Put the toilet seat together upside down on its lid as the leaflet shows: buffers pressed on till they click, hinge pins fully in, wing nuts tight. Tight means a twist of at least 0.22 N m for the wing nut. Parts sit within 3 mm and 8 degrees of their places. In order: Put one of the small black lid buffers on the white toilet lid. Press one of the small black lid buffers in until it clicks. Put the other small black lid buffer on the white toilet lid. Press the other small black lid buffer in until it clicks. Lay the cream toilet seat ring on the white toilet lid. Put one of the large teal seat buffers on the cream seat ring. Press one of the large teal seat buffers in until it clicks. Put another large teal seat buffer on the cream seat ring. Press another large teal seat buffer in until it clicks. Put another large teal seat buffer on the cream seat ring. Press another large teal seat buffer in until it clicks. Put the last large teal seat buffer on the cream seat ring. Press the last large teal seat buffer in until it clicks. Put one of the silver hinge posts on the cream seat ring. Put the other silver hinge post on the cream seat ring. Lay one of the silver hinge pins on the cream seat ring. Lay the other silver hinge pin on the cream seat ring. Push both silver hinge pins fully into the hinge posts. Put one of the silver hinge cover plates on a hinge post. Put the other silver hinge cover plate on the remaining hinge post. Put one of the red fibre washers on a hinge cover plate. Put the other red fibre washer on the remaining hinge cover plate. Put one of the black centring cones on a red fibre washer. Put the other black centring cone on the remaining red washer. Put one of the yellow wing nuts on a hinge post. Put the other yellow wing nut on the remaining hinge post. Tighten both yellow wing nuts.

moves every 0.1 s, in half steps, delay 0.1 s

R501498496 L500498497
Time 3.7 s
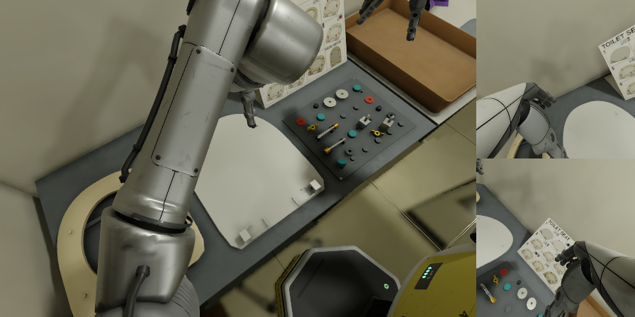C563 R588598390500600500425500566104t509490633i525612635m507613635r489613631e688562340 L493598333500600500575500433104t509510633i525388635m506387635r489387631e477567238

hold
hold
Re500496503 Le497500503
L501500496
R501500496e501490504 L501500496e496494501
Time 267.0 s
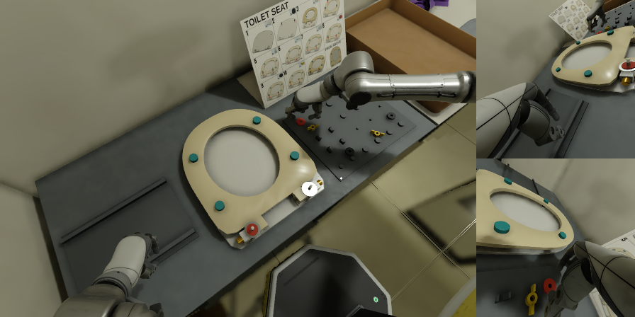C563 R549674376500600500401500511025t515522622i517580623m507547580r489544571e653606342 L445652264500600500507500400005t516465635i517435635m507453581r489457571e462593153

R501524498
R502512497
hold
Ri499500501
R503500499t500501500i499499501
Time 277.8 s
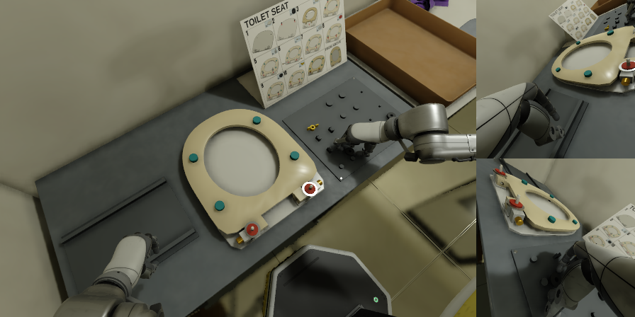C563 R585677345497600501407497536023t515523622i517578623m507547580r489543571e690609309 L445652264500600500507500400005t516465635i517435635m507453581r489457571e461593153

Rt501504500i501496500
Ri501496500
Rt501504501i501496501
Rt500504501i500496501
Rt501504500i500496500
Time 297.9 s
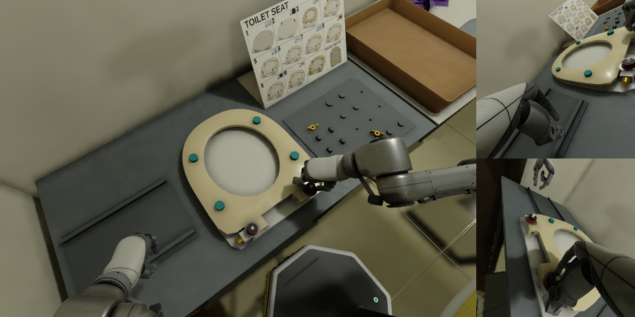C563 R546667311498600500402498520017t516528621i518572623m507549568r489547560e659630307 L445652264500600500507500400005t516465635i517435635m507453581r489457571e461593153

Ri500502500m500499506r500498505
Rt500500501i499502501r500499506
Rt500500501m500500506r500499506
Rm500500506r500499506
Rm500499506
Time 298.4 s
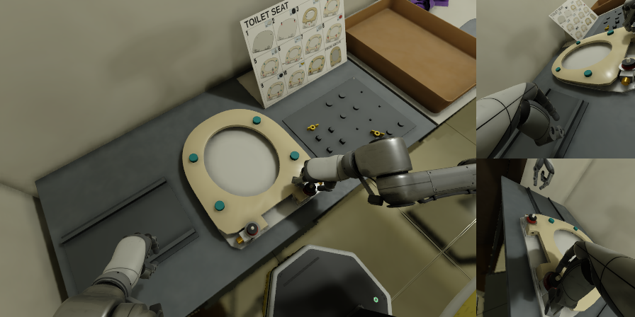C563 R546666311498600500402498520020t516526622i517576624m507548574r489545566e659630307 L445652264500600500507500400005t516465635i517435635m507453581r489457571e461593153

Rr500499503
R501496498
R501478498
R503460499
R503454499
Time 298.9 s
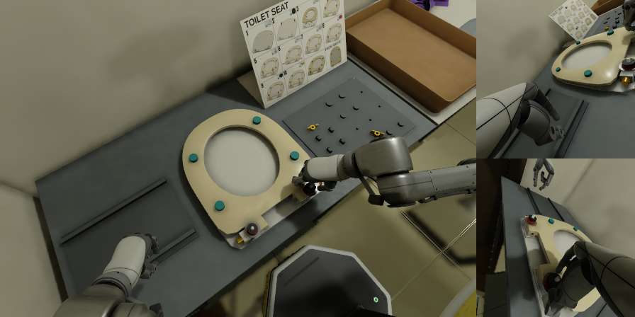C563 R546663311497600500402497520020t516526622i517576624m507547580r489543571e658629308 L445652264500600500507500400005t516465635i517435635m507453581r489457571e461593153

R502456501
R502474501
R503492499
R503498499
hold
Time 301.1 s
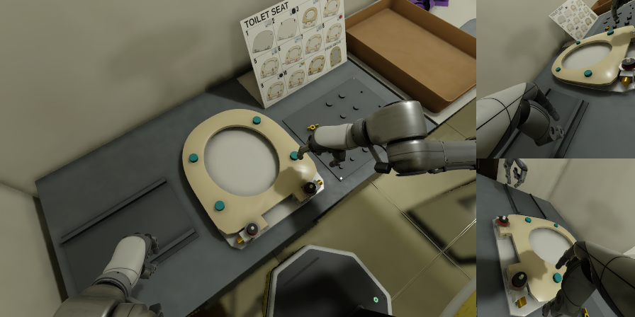C563 R551652333498600500408498539043t512509634i516590635m507547580r489543571e660624316 L445652264500600500507500400005t516465635i517435635m507453581r489457571e462593153

R529514621503532499500t502510500i500490500
R528522618503532499500t502510500i500490500
R527524616502532501500t501508500i500490500
R524524603503528502500t501507500i500495500
R517526570504520501500t501503500
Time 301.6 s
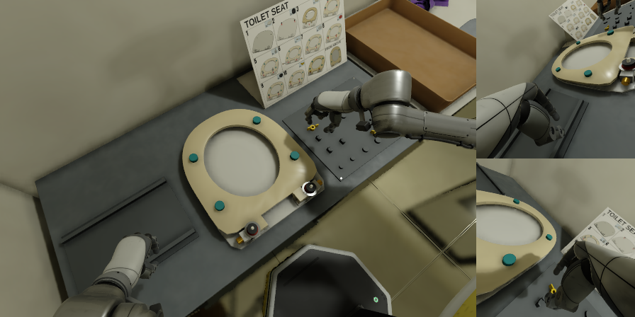C563 R557658364497600501423498563021t514524634i516575635m507547580r489543571e661622320 L445652264500600500507500400005t516465635i517435635m507453581r489457571e462593153

R511522537503512499500i501495499m500500499r500500499
R505510513t500499500i500499500m499500500r501500500
Rt500502500i499499500
Ri499500500r500500501
Rt501508499i501493499m500500499r500500499
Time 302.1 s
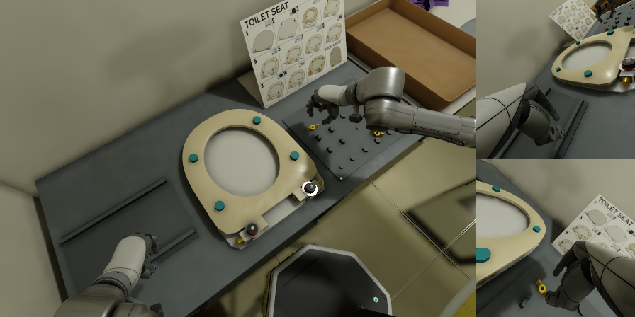C563 R559661369498600502426497567018t515526634i516573635m506547580r490543571e660623319 L445652264500600500507500400005t516465635i517435635m507453581r489457571e462593153

Rt500501500i500499500m500500501r499500500
Rt500502500i500499500m500501501
Rt500499501i499503501r500500501
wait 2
R500520500500496500500
R499542502500492500500
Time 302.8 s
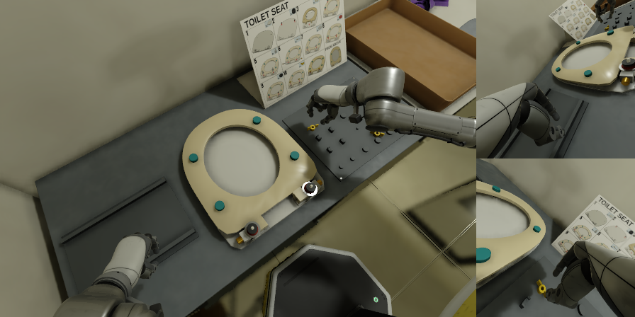C563 R558661369498600502426497567015t515529635i516573636m506547580r489543572e660623319 L445652264500600500507500400005t516465635i517435635m507453581r489457571e462593153

R501552503502494501500
R502548501502496501500
R501536498
R501524498
R501512498
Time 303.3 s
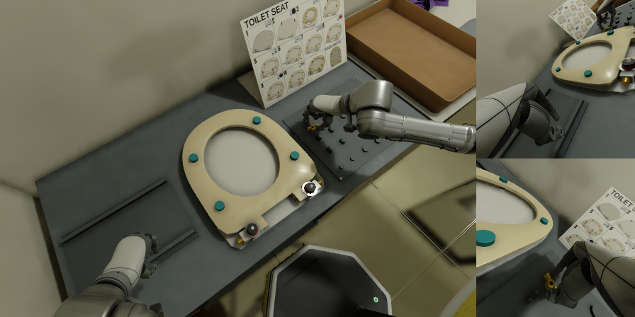C563 R558674370498600502423497564015t515529635i516573636m506547580r489543572e659625316 L445652264500600500507500400005t516465635i517435635m507453581r489457571e462593153

hold
Rt501503500i500497500
R503504499t501506500i500493500
hold
Rt501507500i500493500
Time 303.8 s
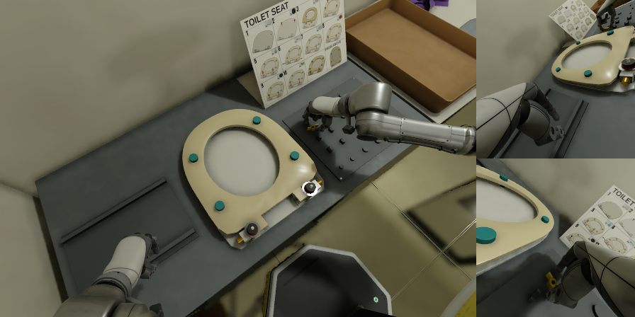C563 R558674370498600502423497564012t515530635i516568636m506547580r489543572e659625317 L445652264500600500507500400005t516465635i517435635m507453581r489457571e462593153

Rt501507500i501493500
Rt501508499i501493499
Rt501507499i501494499
Rt501510497i501493498m500500499r500500499
Rt502515496i502489496m500500496r500500497
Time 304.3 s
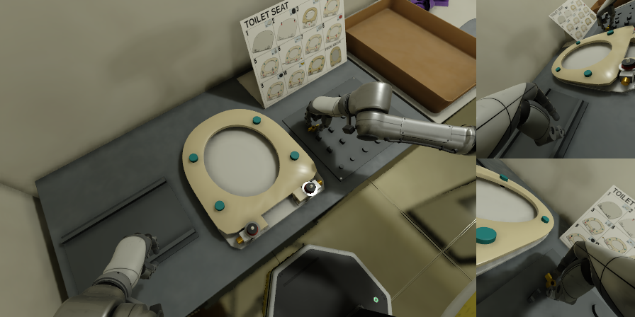C563 R558674370498600502423497564006t515532636i517562636m506547580r489543572e659625317 L445652264500600500507500400005t516465635i517435635m507453581r489457571e461593153

Rt502519494i502485494
Rt502518494m500500497r500500497
Rt502519495m500500497r500500497
Rt502518495m500500497r500500497
Rt502518495m500500497r500500497
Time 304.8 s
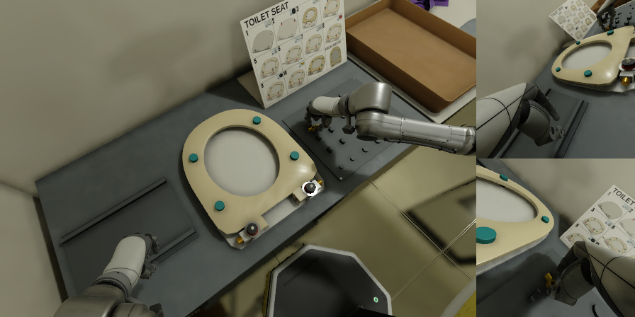C563 R558674370498600502423497564005t516533635i517561636m507548575r489543567e659625317 L445652264500600500507500400005t516465635i517435635m507453581r489457571e461593153

Rt502518495m500500497r500501497
R501502498t502519495m500500497r500501497
R501486498t502519495m500500497r500501497
R499468494500498500500t502518495m500500497r500501498
R489446478500490500500t502518494i503484494m500500497r500501498
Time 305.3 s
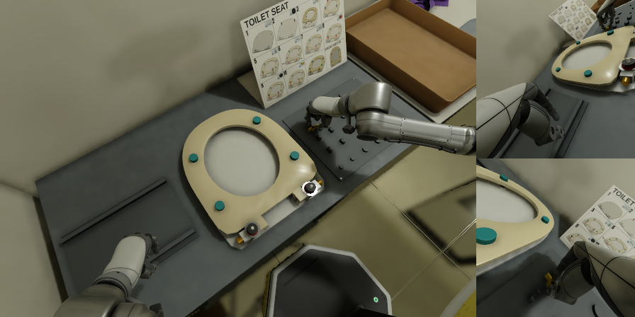C563 R558672370498600502423497563004t516534635i517562636m507548571r489544562e659624317 L445652264500600500507500400005t516465635i517435635m507453581r489457571e461593153

R473434455500480500500t502518494m500501497r500502499
R455440431500468500500t502517494
R444454411500460500500t502517494
R438470402500456500500t502517495
R435482397497452501500t502517495
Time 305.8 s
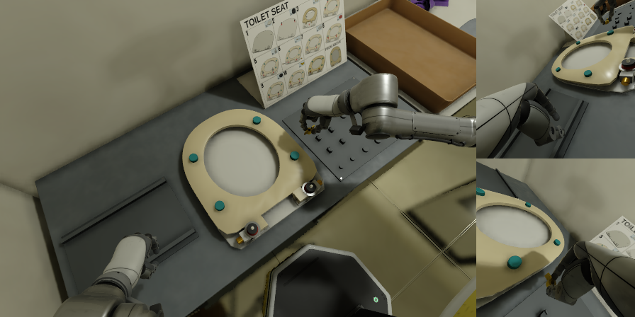C563 R547658353498600503409497541005t516534635i518562636m507549567r489547561e655622324 L445652264500600500507500400005t516465635i517435635m507453581r489457571e462593153

R433488396497450501500t502517495
R433488396497452501500t502517495
R432488393499452502500t502517495
R432488393500452500500t502517495
R434488394498452499500t502517495
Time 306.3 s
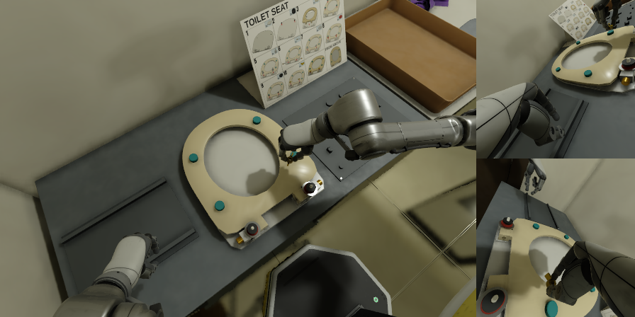C563 R528655324497600501400497497005t516534635i518562636m507549567r489547561e638621330 L445652264500600500507500400005t516465635i517435635m507453581r489457571e462593153

R433488396497452501500
R433490396497450501500
R435492397499452502500
R440498403499456502500
R448506416499462502500
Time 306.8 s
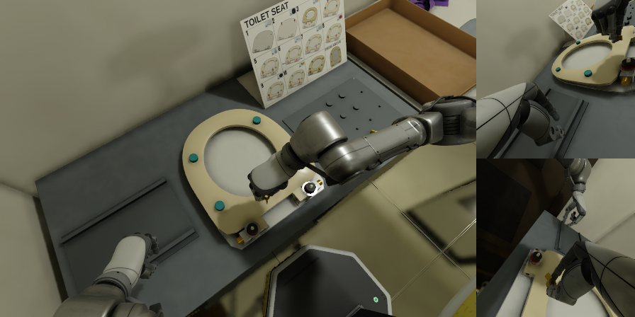C563 R509653296497600500411498454005t516534635i518562636m507549567r489547561e612618333 L444652264500600500507500400005t516465635i517435635m507453581r489457571e462593153

R462508438497472501500
R477506460497480501500
R490502479499490502500
hold
hold
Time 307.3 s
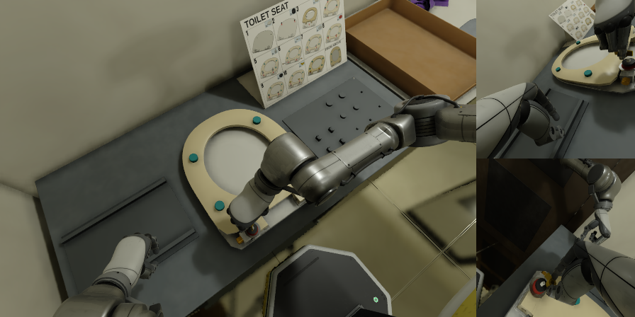C563 R501655284498600499422498437005t516534635i518562636m507549567r489547561e602617332 L444652264500600500507500400005t516465635i517435635m507453581r489457571e462593153

hold
hold
hold
hold
R508502491500504500500
R513508485500508500500
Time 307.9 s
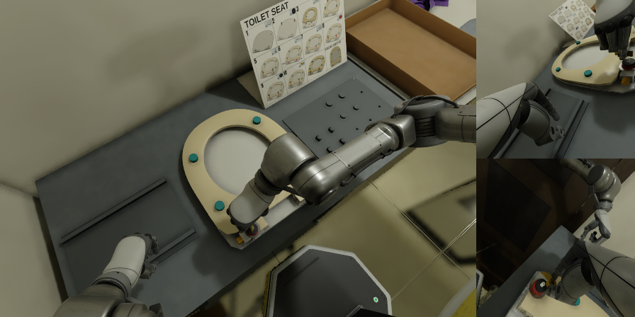C563 R502655283498600499421497438005t516534635i518562636m507549567r489547561e603617331 L444652264500600500507500400005t516465635i517435635m507453581r489457571e462593153

R511508488
R506508495
R503508499
R502508501
R503504499
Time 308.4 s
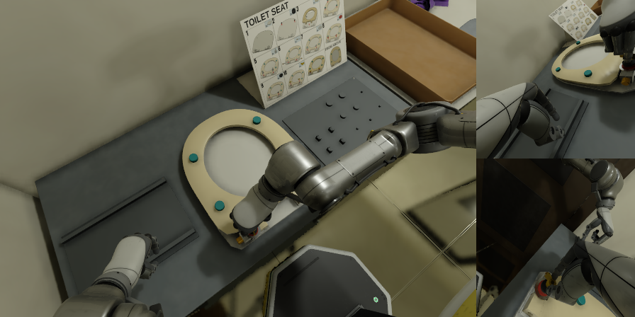C563 R502658282497600499420497440005t516534635i518561636m507549567r489547561e604619329 L444652264500600500507500400005t516465635i517435635m507453581r489457571e462593153

R503500499502504501500
R503500499502516501500
R503500499500534500500
R503502499500558500500
R503502499500578500500
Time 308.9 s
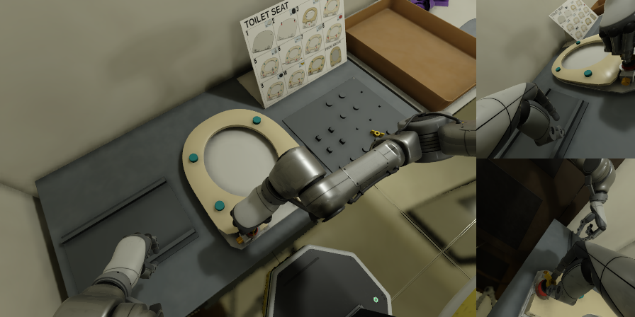C563 R502658282497600499410497456005t516534635i518561636m507549567r489547561e606623325 L444652264500600500507500400005t516465635i517435635m507453581r489457571e462593153

R503500499502588501500
R503500499502586501500
R504500498503568499500
R504500498503546499500
R503500499502524501500
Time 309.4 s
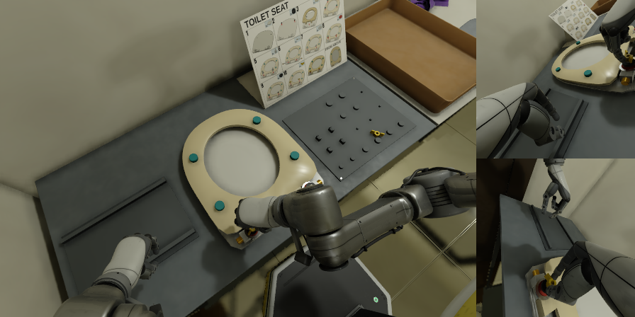C563 R503658282498600501404497528005t516534635i518561636m507549567r489547561e609638293 L444652264500600500507500400005t516465635i517435635m507453581r489457571e462593153

hold
R503500499503502499500
hold
hold
Rt502513496i501488496
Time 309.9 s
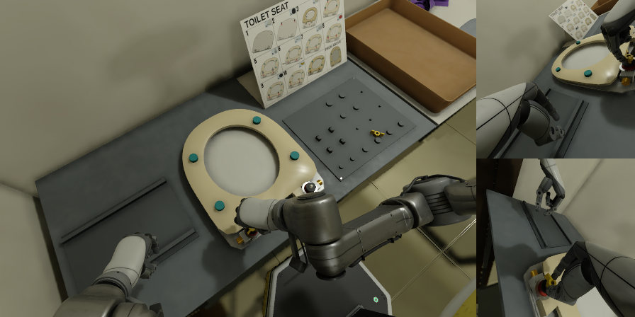C563 R503658282498600502405497531005t516534635i518561636m507549567r489547561e609638292 L445652264500600500507500400005t516465635i517435635m507453581r489457571e462593153

Rt501505499i500496499
Rt500499500i501500500
Ri501500500
Rt500499500i500501500
R503500499
Rt500497500i500503500
Rt499496499i499507499m500498503r500499503
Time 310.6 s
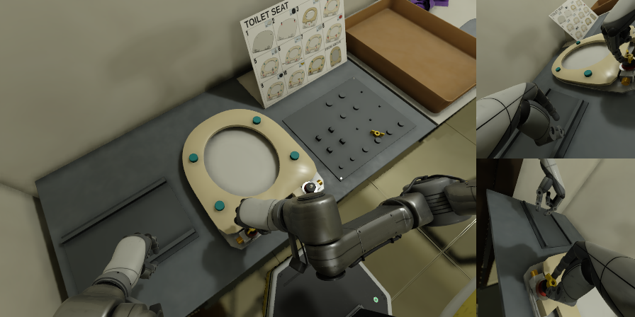C563 R503658282498600502405497531008t515532635i518563636m507549567r489547561e609638292 L444652264500600500507500400005t516465635i517435635m507453581r489457571e462593153

Rt500498499m500500505r500499506
Rt500501500i499503500m500499505r500499506
Rt500503500m500497506r500499506
Rm500498505r500498504
Rm500499504r500498503
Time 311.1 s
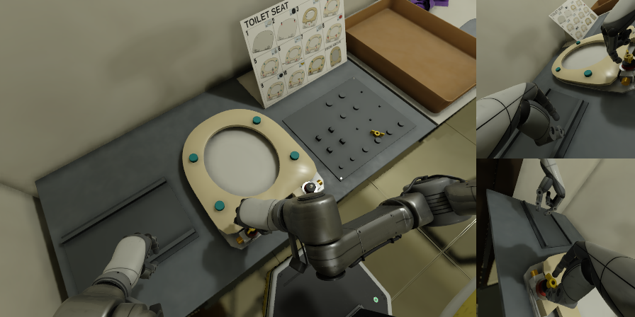C563 R503658282498600502405497531012t515530634i517570636m507547574r489545568e609638292 L444652264500600500507500400005t516465635i517435635m507453581r489457571e462593153

Rr500499502
Rm500500502
R503494499m500501502
R504476501
R511458505500498500500m500501502
R540456527500492500500
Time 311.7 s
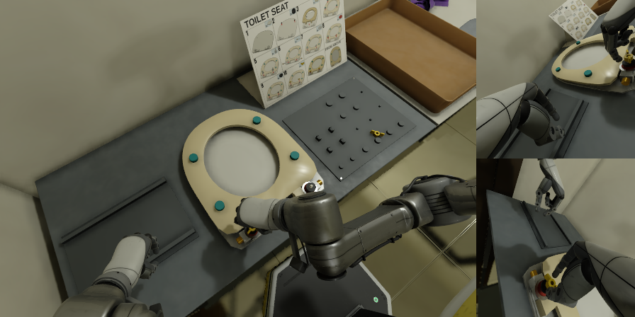C563 R503655283498600502405497531010t515532634i517569636m507546579r489543571e608638292 L444652264500600500507500400005t516465635i517435635m507453581r489457571e462593153

R572462551500484500500t500499500i499501500e556490574
R590476567498480499500t499497500i499503500e584482594
R598488572498478499500e602476584
R600496573498476499500
R601498572500476500500
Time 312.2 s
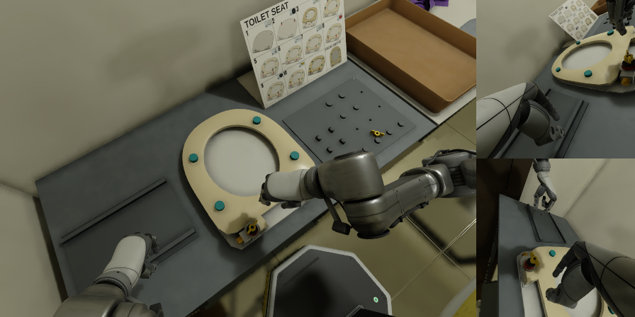C563 R524648298497600501401497515014t515529634i516572636m507547580r489543571e632633313 L445652264500600500507500400005t516465635i517435635m507453581r489457571e462593153

R598500572500478500500
R600500573498478499500
R600500573498478499500
R600502573498478499500
R600508573498478499500
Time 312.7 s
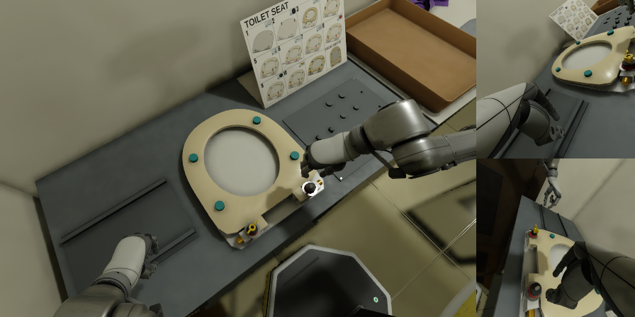C563 R548648316497600501400497495015t515529634i516572636m507547580r489543571e659619326 L445652264500600500507500400005t516465635i517435635m507453581r489457571e462593153

R601512572498476499500
R598516572498478499500
R598518572500478500500
R598518572500478500500
R597516571498478499500
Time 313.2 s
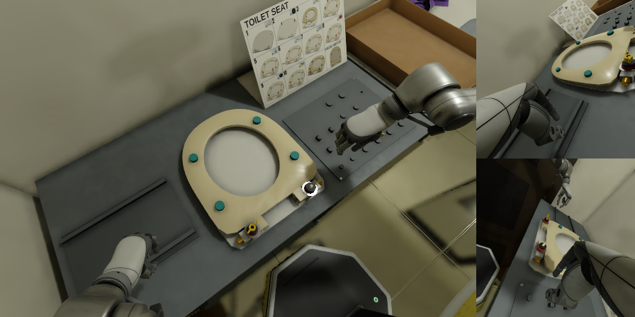C563 R578652337497600500404497471015t515529634i516572636m507547580r489543571e689581337 L445652264500600500507500400005t516465635i517435635m507453581r489457571e462593153

R598518572498478499500e526412515
R597518571498478499500e517438507
R595516570498478499500e511460502
R589516565498480499500
R564520544498486499500
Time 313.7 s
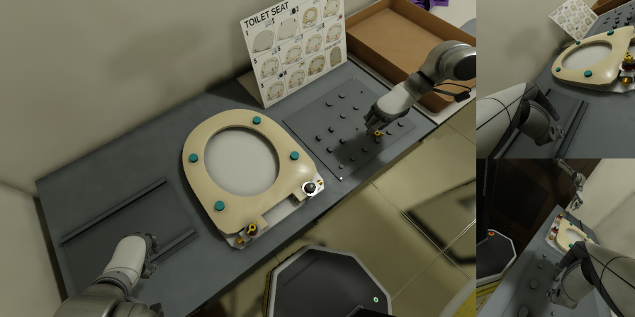C563 R604657357496600499412496453015t515529634i516572636m507547580r489543571e694565338 L445652264500600500507500400005t516465635i517435635m507453581r489457571e462593153

R537520523499490497500
R518514510
hold
hold
hold
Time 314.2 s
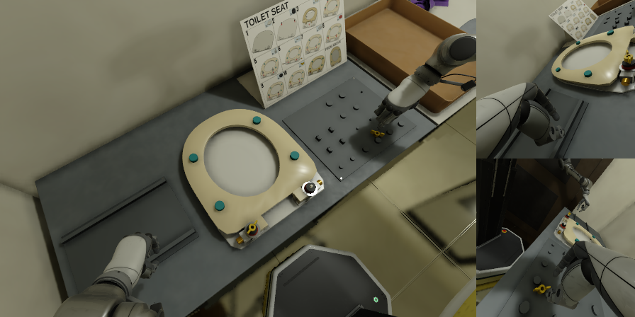C563 R611661362497600498415497447015t515529634i516572636m507547580r489543571e694566338 L445652264500600500507500400005t516465635i517435635m507453581r489457571e462593153

hold
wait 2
R499498497
R498498496
hold
hold
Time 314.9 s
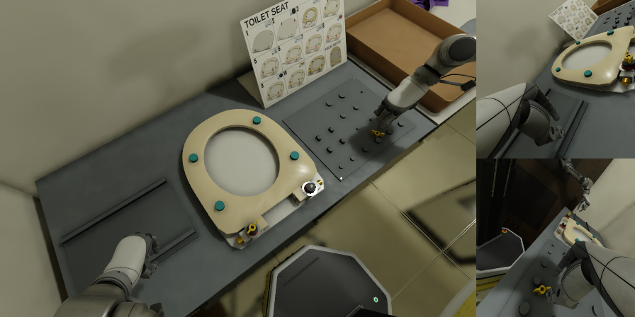C563 R611661362498600498415497447015t515529634i516572636m507547580r489543571e694566338 L445652264500600500507500400005t516465635i517435635m507453581r489457571e462593153

hold
R501520498
R501542498
R499552497
R499550497
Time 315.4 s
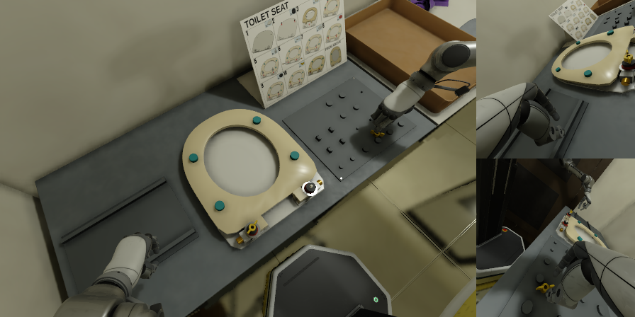C563 R610669362498600498415497447015t515529634i516572636m507547580r489543571e692572338 L445652264500600500507500400005t516465635i517435635m507453581r489457571e462593153

R499536497
R499522497
R501510498
hold
Rt501504500i501495500
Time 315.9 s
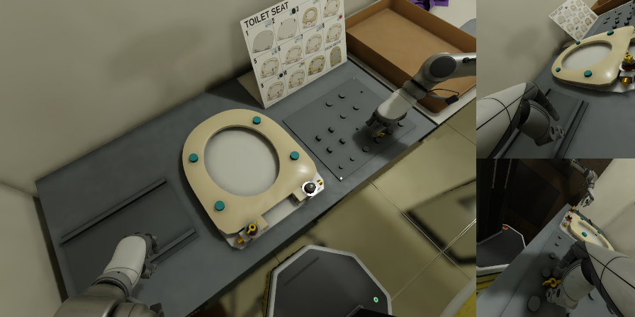C563 R610674362498600499415497447014t515529634i516572636m507547580r489543571e690576337 L445652264500600500507500400005t516465635i517435635m507453581r489457571e462593153

Rt501505500i501493500
Rt501505500i501493500
Rt501505500i500493500
Rt501505500i500493500
Rt501506500i501493500
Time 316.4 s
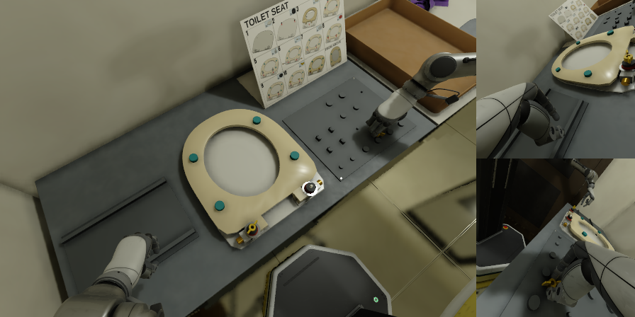C563 R611674362498600499415498447007t515531635i517562636m507547580r489543571e690576337 L445652264500600500507500400005t516465635i517435635m507453581r489457571e462593153

Rt501504499i501496499
Rt501510497i502491496m500500498r500500499
Rt502516495i502487494m500500496r500500497
Rt502517495i502486494
Rt502517495m500500497r500500497
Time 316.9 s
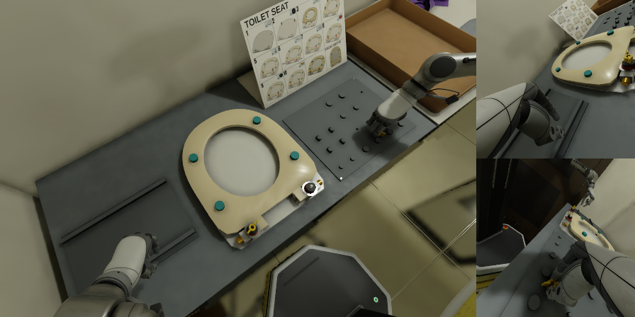C563 R610674362498600499415498447005t516532634i517560635m507547577r489543569e690576337 L445652264500600500507500400005t516465635i517435635m507453581r489457571e462593153

Rt502516495m500500497r500500497
Rt502516496m500500497r500500497
Rt502516496m500500497r500500497
Rt502516496m500500497r500501497
R501494496t502516496m500500497r500501497 L513498502500502500500t499503499i499496500
